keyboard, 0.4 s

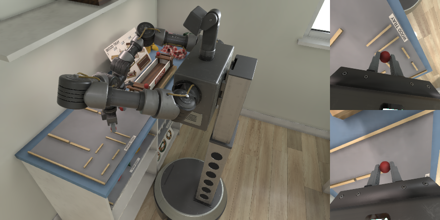R -230 877 987, 0 100 0, 88 0 -47, 27. L -242 837 784, 0 100 0, 29 0 -96, 27. Base. Camera 948, 2 67 74, 100 -3 0

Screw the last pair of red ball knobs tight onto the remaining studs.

R> x27 L> x27 B 0 0 -4.7
